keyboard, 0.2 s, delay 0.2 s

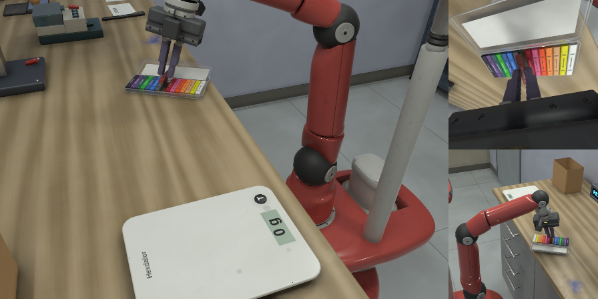R -125 368 775, -27 95 -17, 95 24 -21, 10. Camera 1312, 0 60 80, 100 0 0

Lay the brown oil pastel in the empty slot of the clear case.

> d1 f4 s1 x2
